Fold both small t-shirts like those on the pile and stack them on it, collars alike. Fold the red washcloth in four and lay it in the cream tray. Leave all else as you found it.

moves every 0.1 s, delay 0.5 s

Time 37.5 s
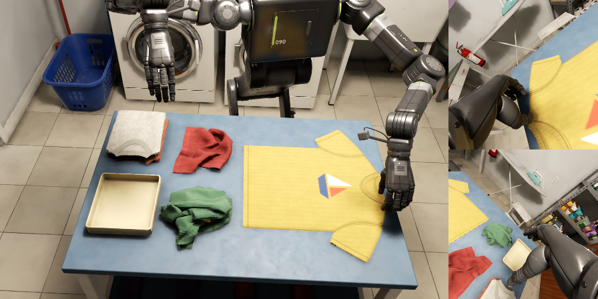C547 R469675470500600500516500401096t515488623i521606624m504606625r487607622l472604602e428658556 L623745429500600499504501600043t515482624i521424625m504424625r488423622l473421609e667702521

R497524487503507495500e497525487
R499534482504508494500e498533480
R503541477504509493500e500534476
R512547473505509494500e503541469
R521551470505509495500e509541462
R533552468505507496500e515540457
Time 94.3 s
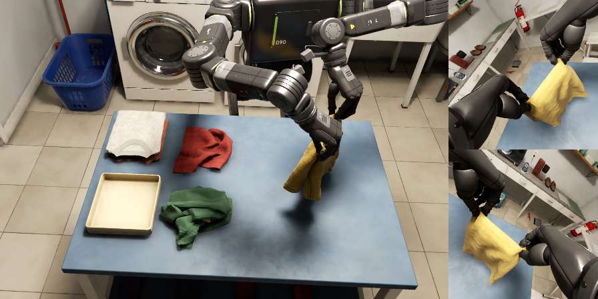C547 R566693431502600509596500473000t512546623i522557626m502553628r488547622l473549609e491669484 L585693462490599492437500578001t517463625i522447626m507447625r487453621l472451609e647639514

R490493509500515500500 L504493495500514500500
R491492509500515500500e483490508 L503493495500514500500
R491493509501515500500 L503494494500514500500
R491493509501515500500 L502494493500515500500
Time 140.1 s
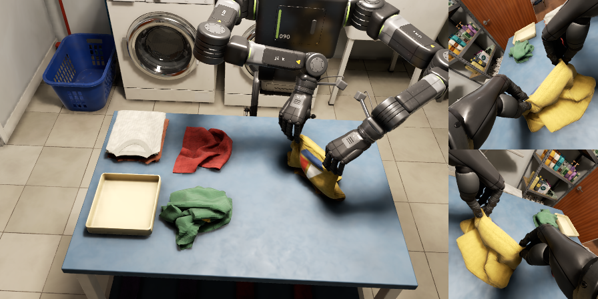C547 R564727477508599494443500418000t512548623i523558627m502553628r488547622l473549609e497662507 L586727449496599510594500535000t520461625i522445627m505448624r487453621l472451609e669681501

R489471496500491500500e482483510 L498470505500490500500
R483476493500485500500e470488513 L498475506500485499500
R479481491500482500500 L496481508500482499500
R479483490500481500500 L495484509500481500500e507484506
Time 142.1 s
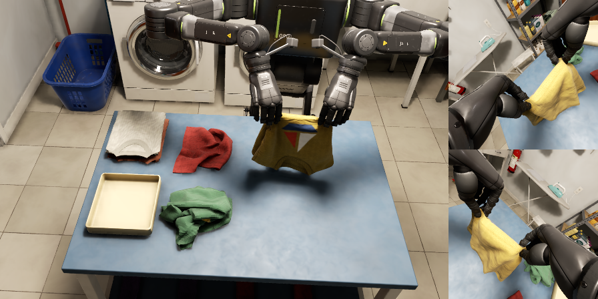C547 R538698462510599503533500405000t512548623i522558627m502553628r488547622l473549609e460662527 L574698464489599502525501597000t519461625i522445627m505448624r487453621l472451609e664657500

R490499491500481500500 L480499515500481500500
R491499492500480500500 L479498514500481501500
R492499492499480501500 L479499513500481501500e459490497
R494499493499480501500 L479499513500481501500e459485501
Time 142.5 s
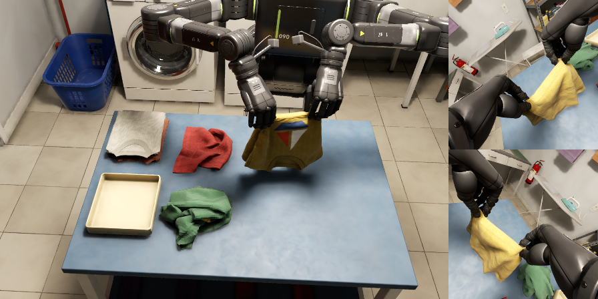C547 R533697458508600505554499416000t512548623i522558627m502552628r488547622l473549609e459664528 L567697469489599500503500600000t519460625i522445627m505448624r487453621l472451609e651652496

R495500493499481501500 L478500514500481500500e457480505
R496500494499481501500 L477500513500480500500e456479508
R496501495499481501500 L477501512499481501500e457486508
R497502496499481501500 L477502511499481501500
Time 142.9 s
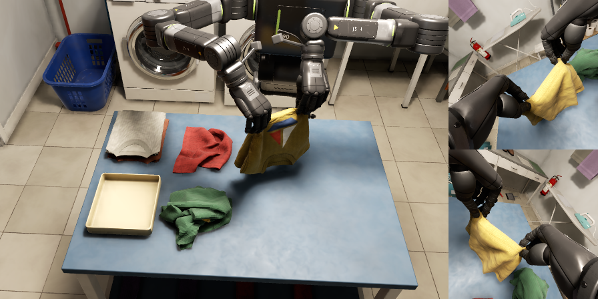C547 R528697454506600506575499434000t512548623i522558627m502552628r488547622l473549609e461668525 L558697474488599497474500597000t519460625i522445627m505448625r487453621l472451609e636649494

R498502496499481501500 L478503511500481501500
R498503497499480501500 L477503510500480501500
R499503498499480500500 L476504509500481501500
R499504499498481500500 L475504509499481501500
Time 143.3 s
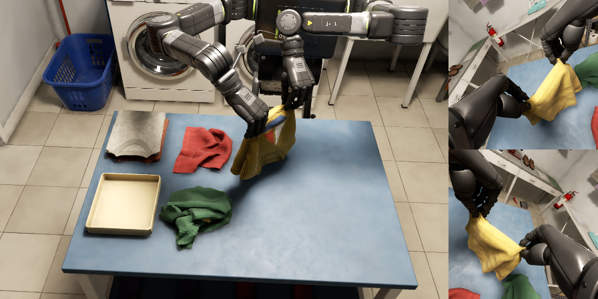C547 R526698451504600507590500456000t512549623i523559627m503551628r488547622l473549609e465670521 L549698479489599493450500587000t519460625i522445627m505448625r487453621l472451609e619641497

R500504500498481500500 L475504508499481501500
R500504500498481501500e517496491 L476504507499482501500
R501503501499483501500 L479504506499483501500
R501502501499486501500 L483503505499486500500
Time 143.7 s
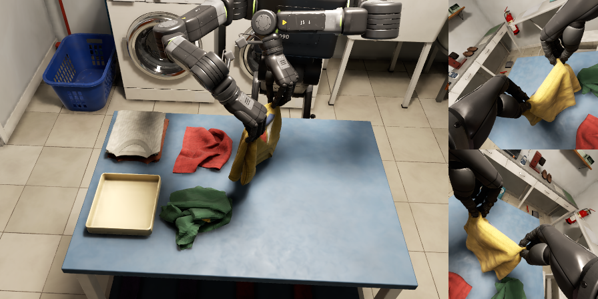C547 R524699450501600506597500477000t512549622i523559627m503551627r488547622l473549609e471671517 L541699482490599490432500573000t519460625i522445627m505448625r487453621l472451609e604643499

R501502502499489500500 L488502504499490500500
R501501502499492500500 L493501503500494501500e487502507
L497500502
hold
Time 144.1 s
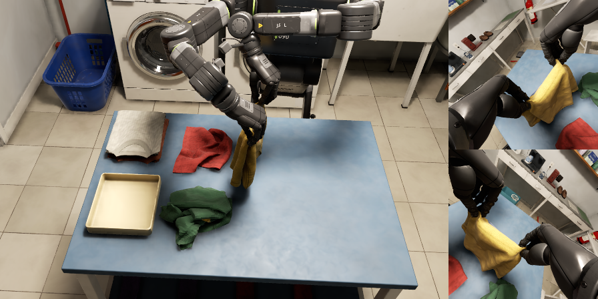C547 R524701449500600504600500503000t512549622i523559627m503551627r488547622l473549609e477670513 L531701484492599487416500554000t518460625i522445627m505448625r487453621l472451609e589647504

hold
hold
R501499501
L502499501
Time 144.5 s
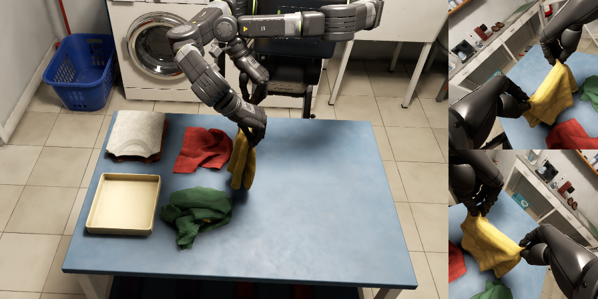C547 R523702449500600503599500516000t512549622i523559627m503551627r488547622l473549609e480670512 L526702485493599486410500543000t518460625i522445627m505448625r487453621l472451609e583649507

R503499501 L503499501
hold
L503499501
hold
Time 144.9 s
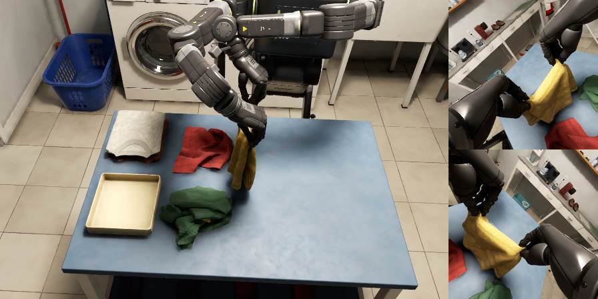C547 R524702449500600503599500517000t512549622i523559627m503551627r488547622l473549609e480670512 L526702485493599486410500543000t518460625i522445627m505448625r487453621l472451609e583649507

hold
hold
hold
R501499501
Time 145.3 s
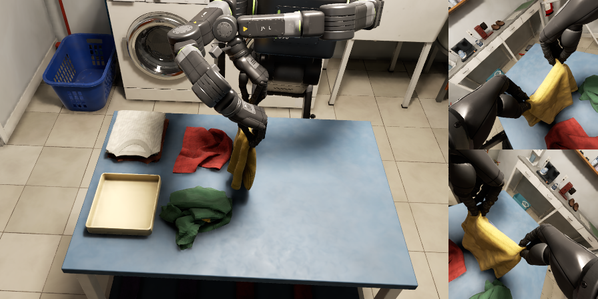C547 R524702449500600503599500517000t512549622i523559627m503551627r488547622l473549609e480670512 L526702485493599486410500543000t518460625i522445627m505448625r487453621l472451609e584648506

hold
hold
hold
hold
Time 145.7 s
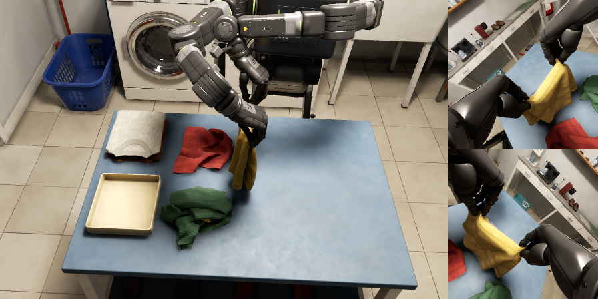C547 R524702449500600503599500517000t512549622i523559627m503551627r488547622l473549609e480670512 L526702485493599486410500543000t518460625i522445627m505448625r487453621l472451609e584648506

hold
hold
hold
hold
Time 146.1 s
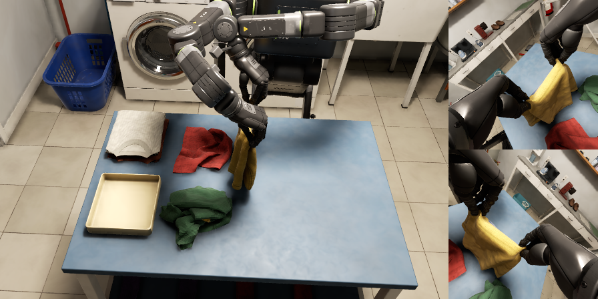C547 R524703449500600503599500517000t512549622i523559627m503551627r488547622l473549609e480670512 L526702485493599486410500543000t518460625i522445627m505448625r487453621l472451609e584648506

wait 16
R504501501 L504501501
R507504501 L506504501
R510508501 L510508500
R513511501 L513511500
R517514501 L517515500
R519516501 L520517500
R521518500 L521518500
R521518500 L522518500
R522518500 L522517500
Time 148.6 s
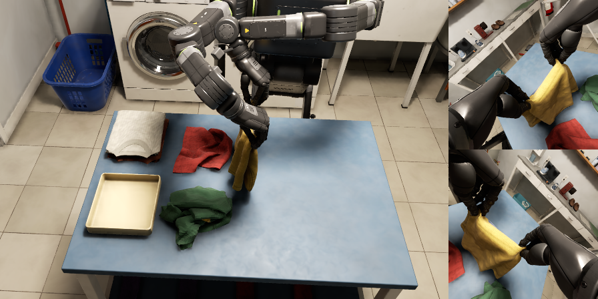C547 R526705449500600503599500517000t512549622i523559627m503551627r488547622l473549609e481672511 L529705485493599486410500543000t518460625i522445627m505448625r487453621l472451609e587650504

R522516500 L522517500
R522516501 L522517501e518517488
R523517501 L523517500e519518488
R522517500 L523517500e520516490
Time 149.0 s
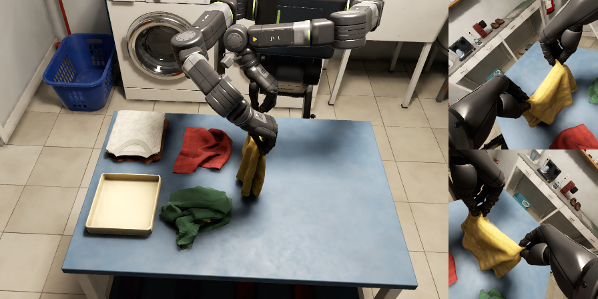C547 R534713449500600503599500517000t512549622i523559627m503551627r488547622l473549609e484676510 L537713485493599486410500543000t518460625i522445627m505448625r487453621l472451609e593652500

R523516500500500501500 L522516499e519516491
R522517500 L522517500e519514492
R523516500 L522517500e519507494
R522517500 L523517500500500501500e519503495
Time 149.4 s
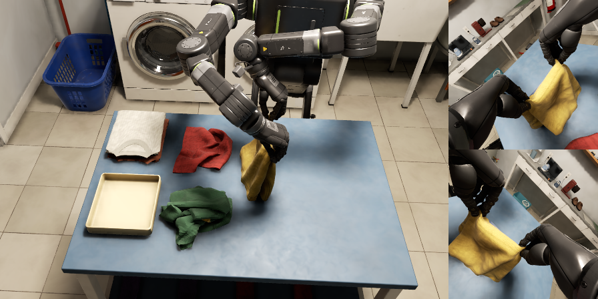C547 R543720449499600503599500517000t512549622i523559627m503551627r488547622l473549609e488680509 L545720484493599486410500543000t518460625i522445627m505448625r487453621l472451609e601658495

R522516501e516506496 L522516500e519507494
R521518501500500501500 L522517500e522523493
R522515500 L521516500e522529494
R522518501 L522518500500499501500e523532495
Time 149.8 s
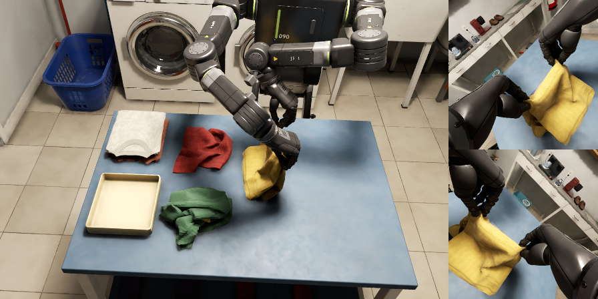C547 R551727448499600503599501516000t512549622i523559627m503551627r488547622l473549609e494683507 L553727484493599486410500543000t518460625i522445627m505448625r487453621l472451609e608662492

R521517500499500501500 L522517499e523525497
R521518500 L521518500500500501500e523522498
R521517500500500501500 L520518500500500501500e522518499
R520518501500500501500 L520518500e521515500
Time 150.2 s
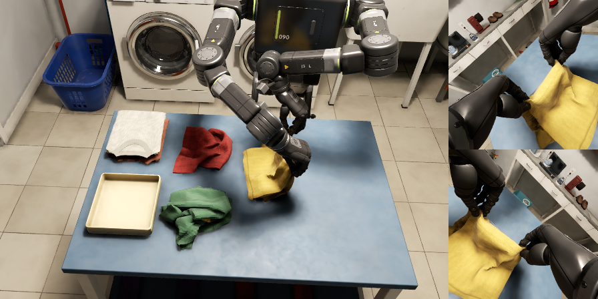C547 R559734448498600504599502517000t512549622i523559627m503551627r488547622l473549609e500686506 L561734483492599486410498543000t518460625i522445627m505448625r487453621l472451609e616669490

R520519501 L520519500
R519518501 L520519500
R519518500 L519519500
R516516500 L516516500
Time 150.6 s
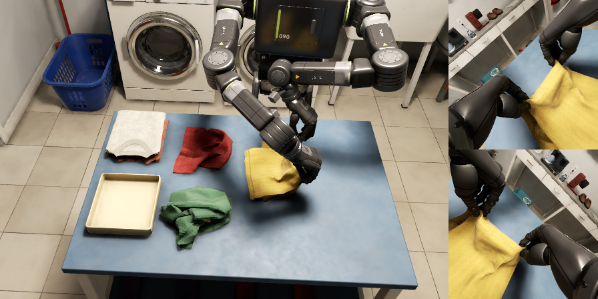C547 R567741447497600503599503517000t512549622i523559627m503551627r488547622l473549609e508688505 L570741483490599486410497543000t518460625i522445627m505448625r487453621l472451609e625677489

R514514501 L513514500
R510510501 L510510501
R507507502 L507507501
R503503501 L503503501
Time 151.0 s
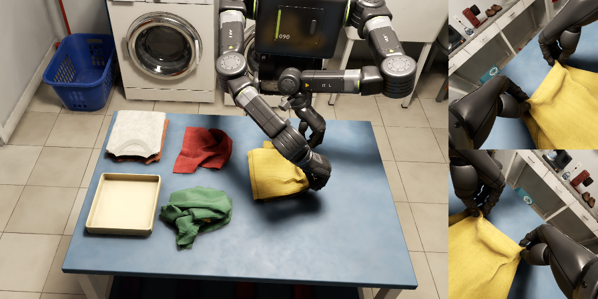C547 R574748447496600503599503517000t512549622i523559627m503551627r488547622l473549609e517692505 L576748482490598486410497543000t518460625i522445627m505448625r487453621l472451609e632682489

L501501501
hold
R499499502
hold
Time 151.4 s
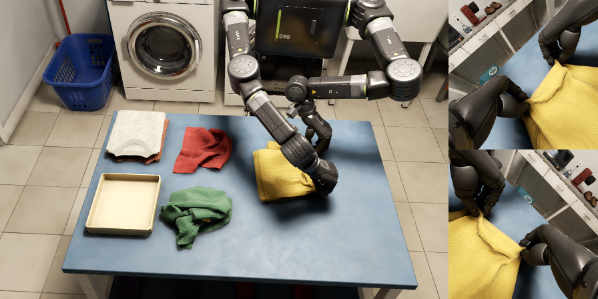C547 R579753447496600503599503517000t512549622i523559627m503551627r488547622l473549609e524693506 L581753482490598486410497543000t518460625i522445627m505448625r487453621l472451609e636684490

hold
hold
hold
L499499501
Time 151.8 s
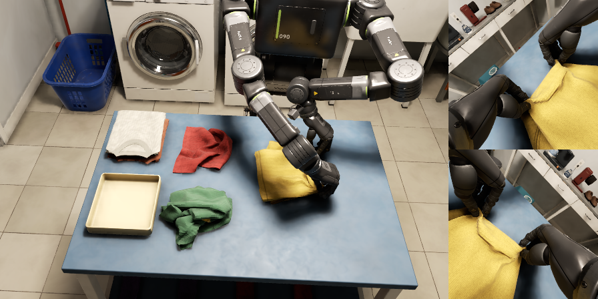C547 R580754447496600503599503517000t512549622i523559627m503551627r488547622l473549609e525693506 L582754482490598486410497543000t518460625i522445627m505448625r487453621l472451609e636685490

R498498501 L498499501
hold
L498500501
R499499502
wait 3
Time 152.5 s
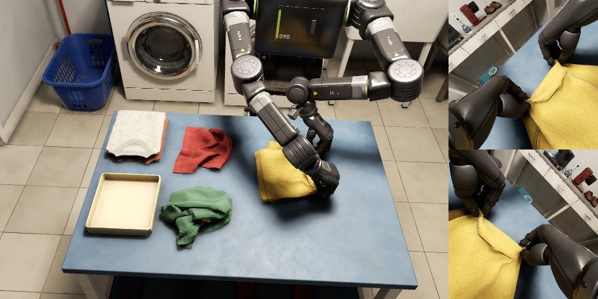C547 R580754447496600503599503517000t512549622i523559627m503551627r488547622l473549609e525693506 L582754482490598486410497543000t518460625i522445627m505448625r487453621l472451609e636685490

hold
hold
hold
hold
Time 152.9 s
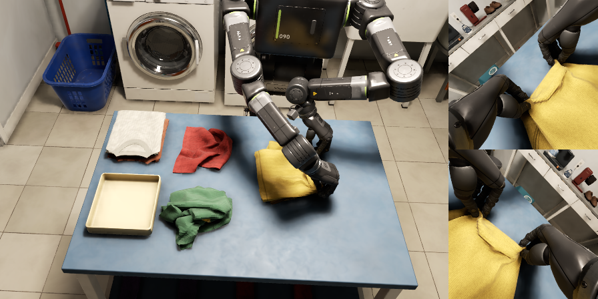C547 R580754447496600503599503517000t512549622i523559627m503551627r488547622l473549609e524694506 L582754482490598486410497543000t518460625i522445627m505448625r487453621l472451609e636685490

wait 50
R499498502t509533479i497475488m503487492r500503500l499503500 L499498501t503459476i496529486m500509495r500497501l500498500
R499497502t506510494i498491495m501502498r500508500l497511501 L499497501t499482491i499510495m500496499r500491501l498490501
R499497501t504480502i499509499m501517500r498525502l498521501 Lt497511500i499488499m500482501r499477501l499479501
Rt504469503i499515499m502524500r498524500l500522500 L500498501t496522500i499481498m500479500r500476501l500478500
Rt504465503i498515499r501514499 Lt497525500i499479498m500482500r501485499
Rt501479500i499512499m503517498r501508499l501509499 Lt499515500i499488499m500492500r501491499l501491499
Rt500494500i499507499m503512498r501504500l501505499 Lt500504500i500497500m500498500l501495499
Rt500501500 Lm500501500
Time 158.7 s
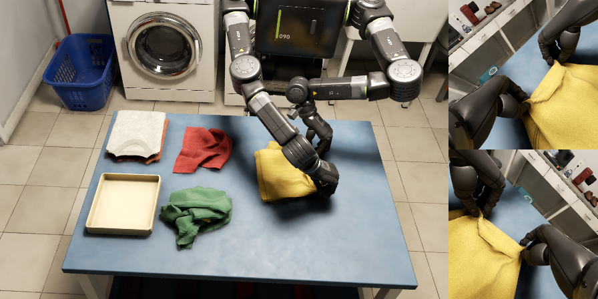C547 R579754447496600503599503517000t512548621i522562626m502555626r487557622l470560610e524693506 L581754482490598486410497543004t517460624i522442626m504440625r487443622l471441610e636685490

Rt500506500i499502500m500505500r500499500l501499500
Rt500512499i500495500m499498501
Rt501522495i500488499m499493500
Rt503531490i499481497m500490499
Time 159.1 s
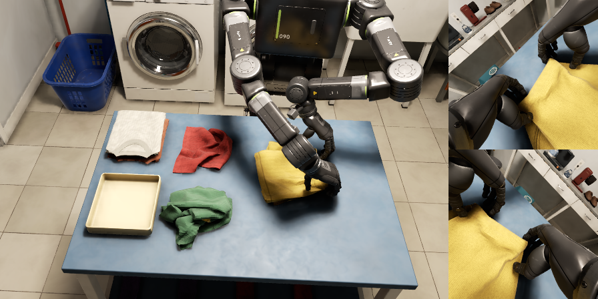C547 R580753447496600503599503517048t515516624i521579625m505578624r487575622l472577609e524693506 L582753482490599486410497543044t515483624i521424625m504424625r488425622l472424609e636684490

Rt502522492i499486498m500492499r500498500l500499500
Rt500506499i500494500m500495500r500496500l500496500
Rt499494504i500499501m500497501r500494500l500494500
Rt499492504i500500501r500495500l500495500
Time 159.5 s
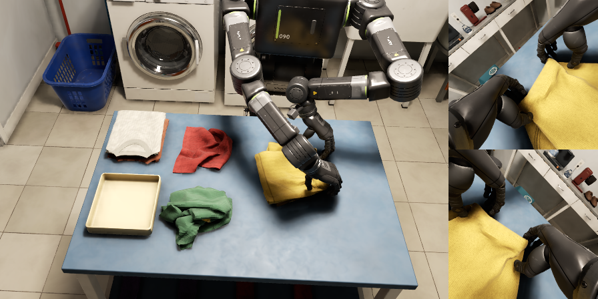C547 R580753447496600503599503517033t516529623i521576625m504577624r487574622l473576609e524693506 L582753482490599486410497543042t515482624i521425625m504425625r488424622l472423609e636684490

Rt499493504r500496500l500496500
Rt499494503i500501501r500497500l500497500
Rt499496502r500497500l500497500
Rt500497501i500501500m500499501l500497500
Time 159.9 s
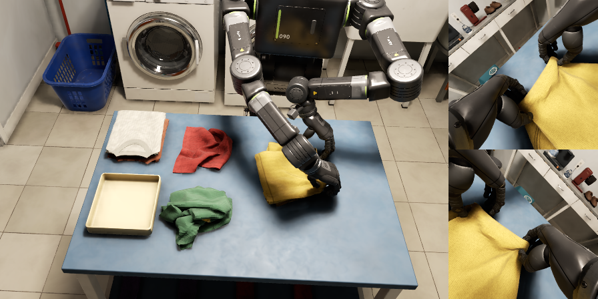C547 R580753447496600503599503517010t517542620i521566624m504569624r487569622l472571609e524693506 L582753482490599486410497542042t515482624i521425625m504425625r488424622l472423609e636684490

R499495502r500498500 L500495501
R500490502t500498500 L500490500500501500500
R500482502 L501482499
R501476502t500491501i500502501m500501500r500506500l500506500 L502476498501502500500e505478499
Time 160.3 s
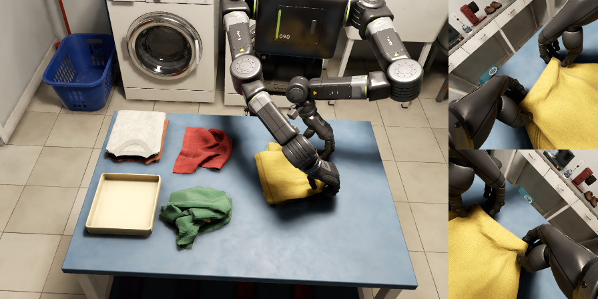C547 R580754447496600503599503517017t515536623i521567625m504568624r487565622l472567609e524693506 L582753482490599486410497542042t515482624i521425625m504425625r488424622l472423609e636684490

R497470502t500485501i500507501m500507500r500511500l500511500 L506471496501506499500e509466500
R492468503499500499500m500507500r500511500l500511500 L512469494502511498500e517464503
R485472503498501499500 L518472492503515497500e527470506
R480478504498501498500m500502500 L522478492503518497500e533477509
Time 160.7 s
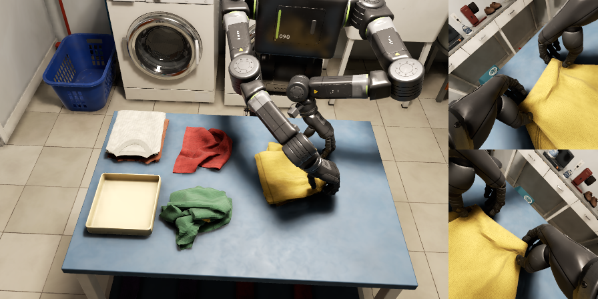C547 R580749447496600503599503517020t515533624i521568625m504568625r487563622l472566609e523692505 L582749482490599486410497543042t515482624i521425625m504425625r488424622l472423609e637683490

R476484504 L523484493502519497500
R475486503499501498500e470494502 L522486493501519497500
R476489503 L520490493501519496500
R476491504500501499500 L519491493501520496500
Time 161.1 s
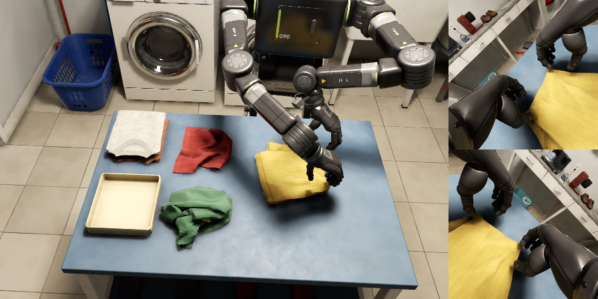C547 R576739448497600501599503516040t515519625i521574626m504574625r487575622l472577609e515688504 L587739479490599491418497557042t515482624i521425625m504425625r488424622l472423609e643670491

R477493504500501499500 L516492493501520497500
R477494504 L514494493501519498500
R479496505500501499500 L510496493500519498500
R481497506500502499500 L507497492500519498500
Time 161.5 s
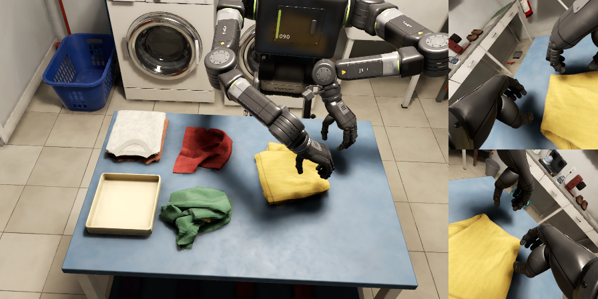C547 R567734448499600500599501515041t515519625i521574626m504575625r487576622l472577609e503686505 L596734476493600495435499576042t515482624i521425625m504425625r488424622l472423609e656664495

R483498507 L505497491500520498500
R483497507 L504497490500520499500
R483497509500501500500 L504497490500520499500
R484498510 L504497490500519499500
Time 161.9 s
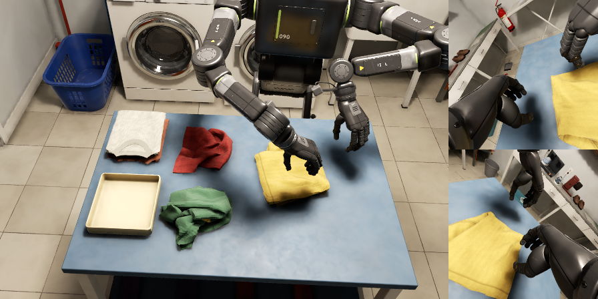C547 R560732450500600500599500514041t515519625i521574626m504575625r487576622l472577609e494686507 L601732473495600498454500589042t515482624i521425625m504425625r488424622l472423609e667663501

R484498512500501500500e480498508 L503497490500519498500
R484498513500501500500 L503498489500519499500
R485498514500502500500 L502498489500520499500
R486498514 L502498489499520499500
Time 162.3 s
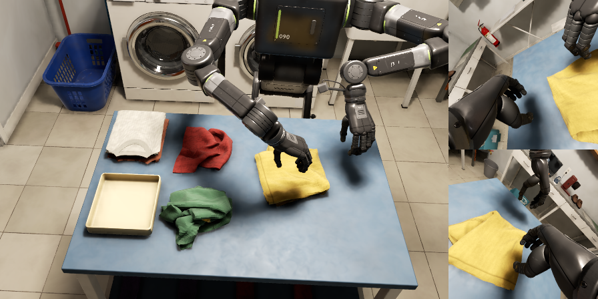C547 R553732452500600500599500512041t515519625i521574626m504575625r487576622l472577609e487687510 L603732469496600499479500598042t515482624i521425625m504425625r488424622l472423609e675663506

R487498514 L502498489499520499500
R488498514500501500500 L502498489500520499500
R489499515 L501499489500519499500e506498506
R490499515500502500500 L500499489500519500500e503497504
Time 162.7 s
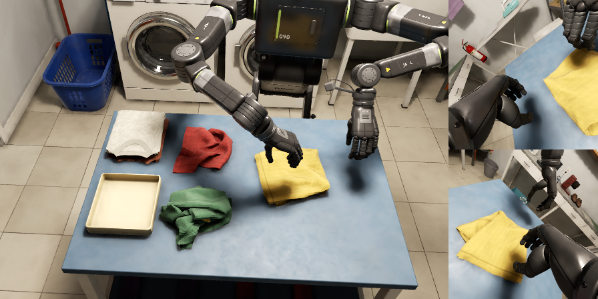C547 R548731457500600499599500510041t515519625i521574626m504575625r487576622l472577609e479687513 L604731465498600500505500600042t515482624i521425625m504425625r488424622l472423609e681663511

R491499514 L500499489500520500500
R492500514501502500500 L500499489500520500500
R494500513 L498499488499520500500
R494499512500502500500 L495499488499519500500
